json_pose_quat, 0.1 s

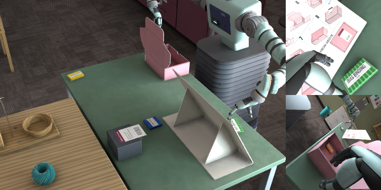R 437 -203 954, 21 6 -98, 1 100 7, 45, tips 13 11 104, 18 68 105, 4 68 106. L 471 618 876, 0 0 -100, -95 30 0, 81, tips 13 10 103, 18 -89 104, 3 -89 105. Base. Camera 1421 1503 1901, -37 -71 -59, -88 47 0
{"right": {"position": [0.437, -0.203, 0.954], "rotation": [0.104, 0.006, 0.994, 0.033], "gripper": 0.045, "thumb": [0.013, 0.011, 0.104], "index": [0.018, 0.068, 0.105], "middle": [0.004, 0.068, 0.106]}, "left": {"position": [0.471, 0.618, 0.876], "rotation": [0.000, 0.591, -0.807, 0.000], "gripper": 0.081, "thumb": [0.013, 0.010, 0.103], "index": [0.018, -0.089, 0.104], "middle": [0.003, -0.089, 0.105]}, "base": [0.000, 0.000, 0.000]}

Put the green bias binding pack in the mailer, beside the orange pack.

{"right": {"thumb": [0.013, 0.010, 0.104], "middle": [0.004, 0.068, 0.105]}, "left": {"position": [0.466, 0.596, 0.842]}}
